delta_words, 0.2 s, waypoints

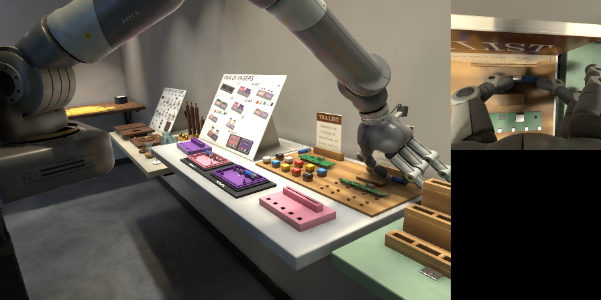R 398 312 711, 40 91 14, 46 -7 -89, 42, tips 0 -35 158, 30 116 164, 0 30 160, -30 118 163. Base. Camera 327, -2 29 96, 100 7 0

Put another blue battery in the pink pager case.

R left 4 up 28 near 2 close 15t500504500i500495504m500494499r500498501 B500500500
